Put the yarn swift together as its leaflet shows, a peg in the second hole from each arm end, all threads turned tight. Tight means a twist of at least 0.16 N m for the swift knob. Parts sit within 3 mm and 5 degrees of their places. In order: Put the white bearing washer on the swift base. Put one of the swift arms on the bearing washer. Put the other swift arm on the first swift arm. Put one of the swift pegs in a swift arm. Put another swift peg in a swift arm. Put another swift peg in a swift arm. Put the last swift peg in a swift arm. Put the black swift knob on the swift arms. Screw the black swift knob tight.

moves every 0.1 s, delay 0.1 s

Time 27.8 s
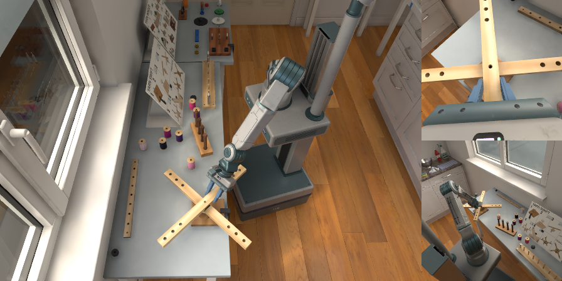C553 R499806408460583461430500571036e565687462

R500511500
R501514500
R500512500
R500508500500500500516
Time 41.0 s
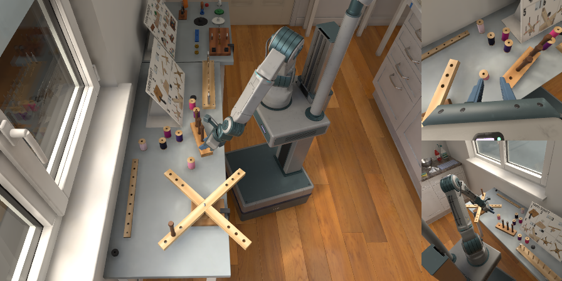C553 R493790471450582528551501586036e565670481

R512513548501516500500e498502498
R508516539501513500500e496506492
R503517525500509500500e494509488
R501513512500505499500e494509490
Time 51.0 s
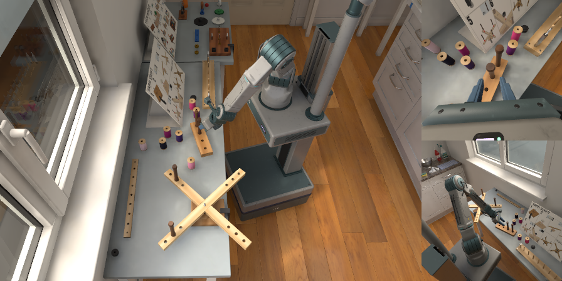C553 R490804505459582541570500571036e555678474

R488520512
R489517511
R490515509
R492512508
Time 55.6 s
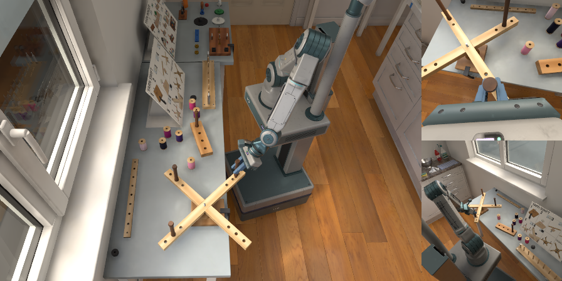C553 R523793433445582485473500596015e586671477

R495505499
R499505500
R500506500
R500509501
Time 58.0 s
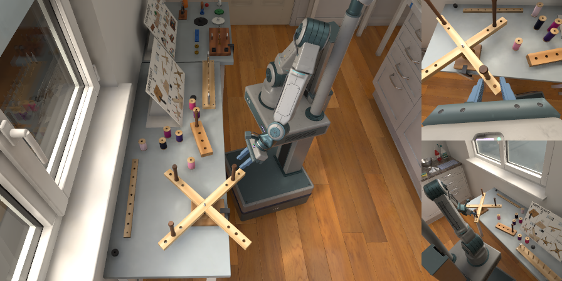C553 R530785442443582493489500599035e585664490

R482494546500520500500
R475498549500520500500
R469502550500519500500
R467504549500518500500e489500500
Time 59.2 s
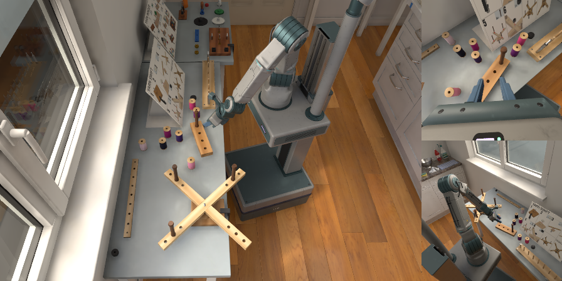C553 R494792504455582534560500580035e564667486

R485517533500511501500
R491515521500508500500
R496509510500505500500
hold
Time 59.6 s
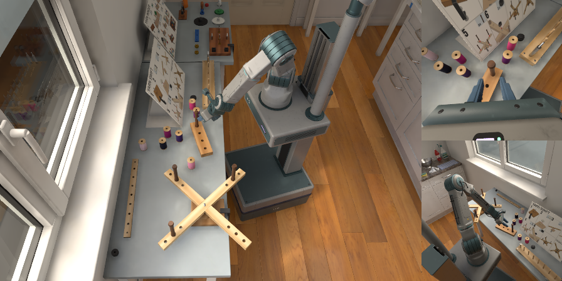C553 R490798514459582540570500571035e557674479

hold
hold
R496507504
R492514509
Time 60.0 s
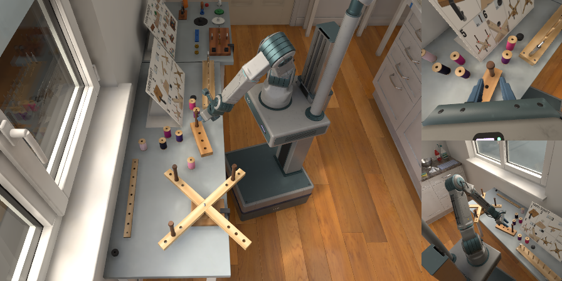C553 R489799515459582540570500571035e556675477

R488520511501499500500
R487521512
R488520511
R489518510
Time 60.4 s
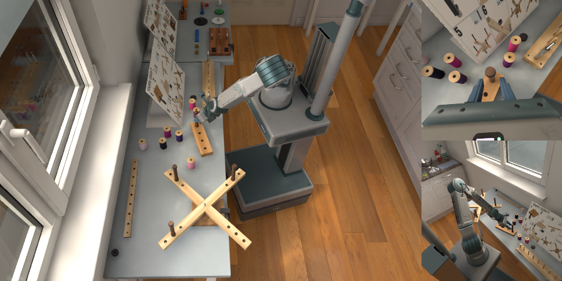C553 R484808520459582541570499572035e553691463

R490515510
R491512508
R495507505
hold
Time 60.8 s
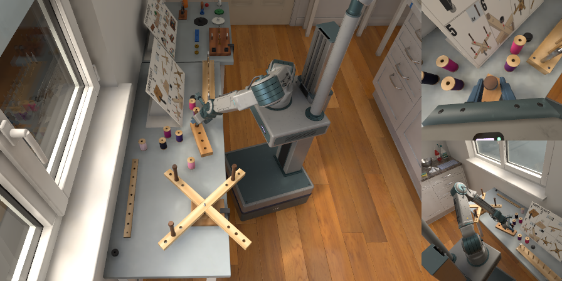C553 R481813523459582540570499572035e550702457

hold
R500500500500500500464
R500500500
hold
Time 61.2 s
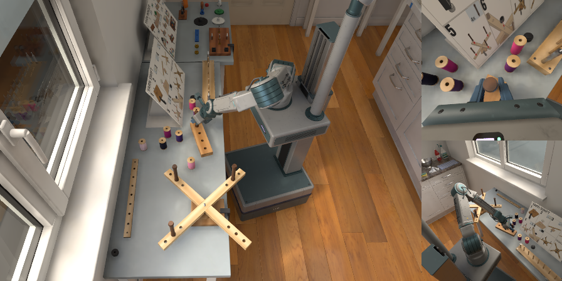C553 R481813523459582540570500572015e550702456

hold
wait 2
R500492500
R500485500
R500482499500499500500
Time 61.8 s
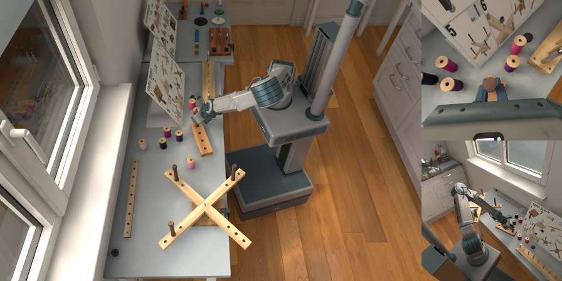C553 R481811523459582540570500572015e550697460

R500483498500497500500
R500486492500492500500
R500489486500487500500
R501489477500484500500
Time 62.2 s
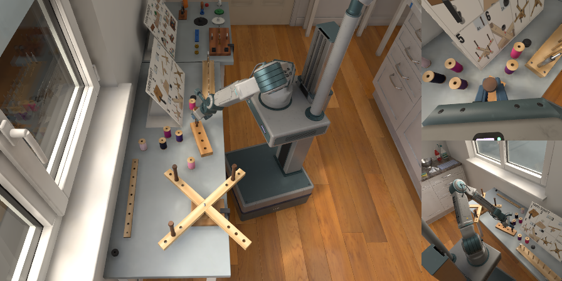C553 R481804521456582537564500577015e556693460

R502489471500482500500
R504489466500481500500
R506489463500480501500
R507489460500480501500
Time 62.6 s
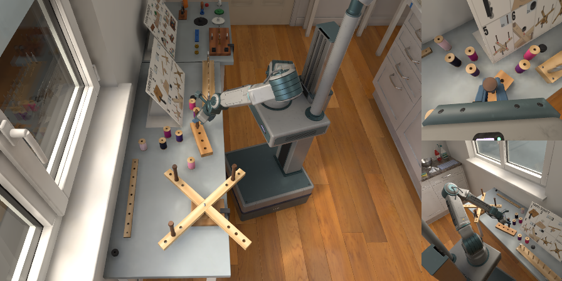C553 R482800508448582524541500591015e571695455

R508490459500480500500
R509491458500481500500
R510491457499481500500
R512491456499481500500e528497504
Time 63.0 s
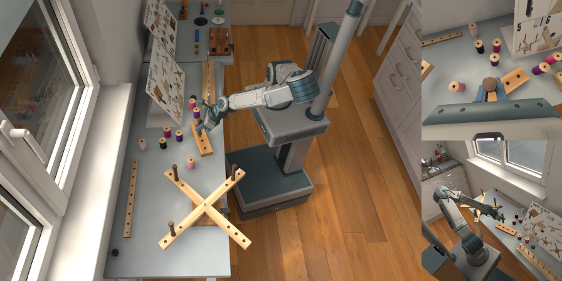C553 R486796490443582508513500599015e584693456

R512492457500480500500e526498504
R513493456500480500500e524498505
R514493456500481500500e521497506
R514493456500481500500e518497506
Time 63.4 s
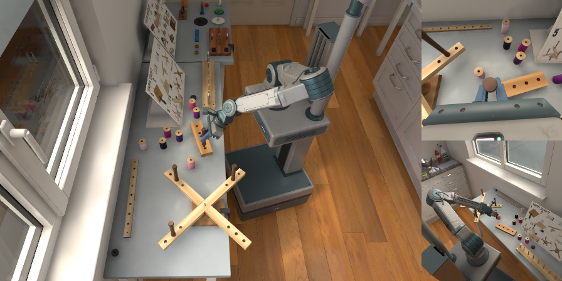C553 R491792472443582491484500599015e594692458

R514494456500480500500e516498505
R515495456500480499500e513498504
R516495456499481499500
R516496456499481500500
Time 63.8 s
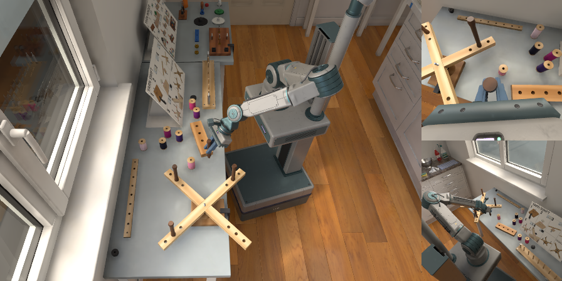C553 R497790453448582476457500590015e600691460

R515496457500480500500
R516497457500480500500e505502500
R516497457500481500500e504504499
R516498457500481500500e502505497
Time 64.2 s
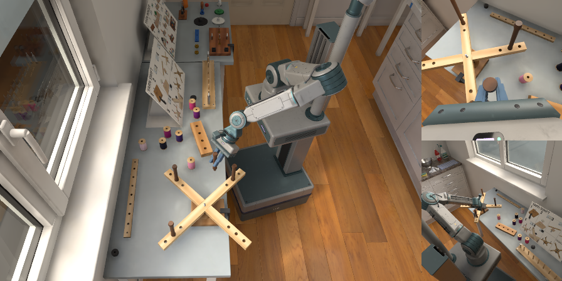C553 R503788435457582462433500575015e603691461

R515499458499480500500e498504496
R515500459499480500500e495505495
R515500459500481499500e494505495
R514500460500481499500e493506494
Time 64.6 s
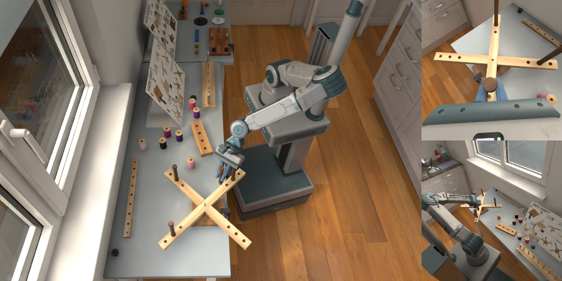C553 R510788416469582451415500552015e601693459

R514501461500481500500e491508492
R513501462500480500500e490508492
R513502463500480500500e488510491
R512503465499481500500e487512490
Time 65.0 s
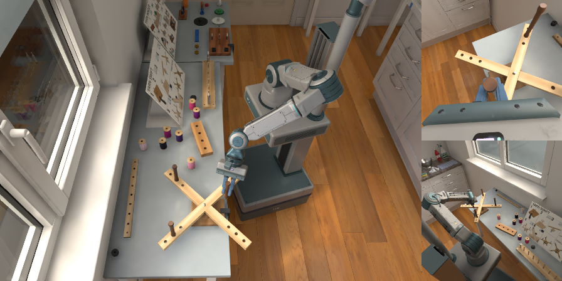C553 R516788400485582445404500526015e597697455

R511503467499481500500e485511490
R510503471500480500500e483511491
R509504474500481499500e482512491
R507504478500482499500e482512491
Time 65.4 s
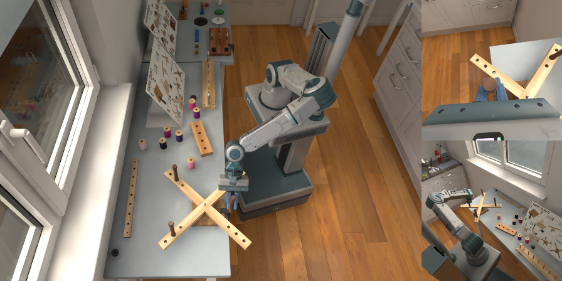C553 R520790386501582443400500498015e591702451

R505504483499483500500e483511492
R503503489499487500500
R502502494500491500500
R501501497500495500500
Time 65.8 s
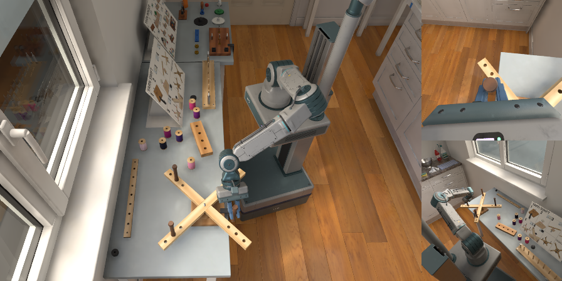C553 R522792379514582444403500476015e585706449

hold
hold
hold
R502500494500500500509
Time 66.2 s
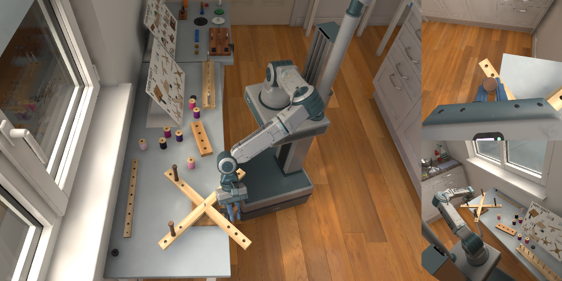C553 R522792379515582445404500473015e584706448

R504500488
R505501483
R505502481
R504504483e500512495
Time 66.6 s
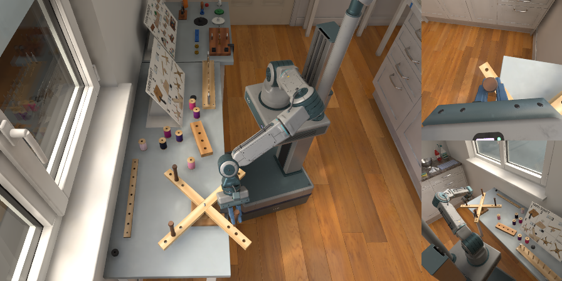C553 R524792374515582445404500473015e584709447

R503505488500500500509
R502505493
R501504496499500500500
R500505498
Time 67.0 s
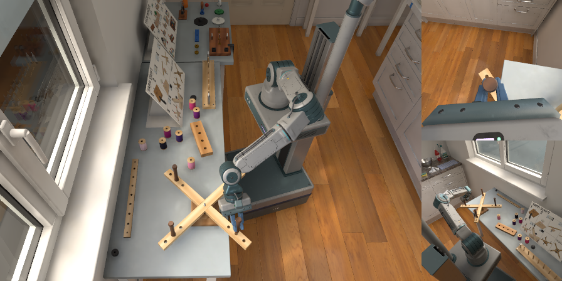C553 R525794369515582445404500473016e584712446

R500506500
R500509501
R500510501
R500509500
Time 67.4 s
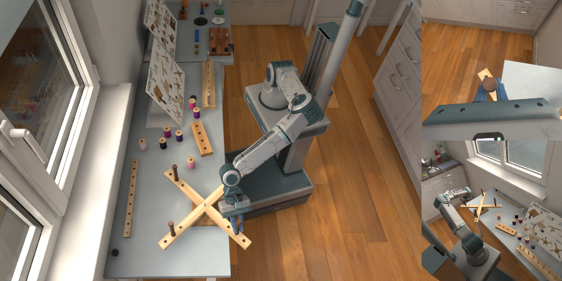C553 R525798369515582444404500473016e583714445

R500507500
hold
hold
hold
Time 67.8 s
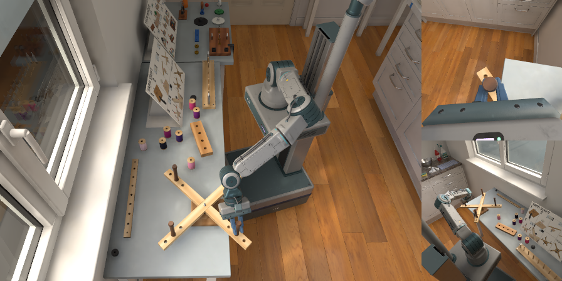C553 R525800368515582444404500473015e583714445

R499500500500500500520
hold
hold
hold
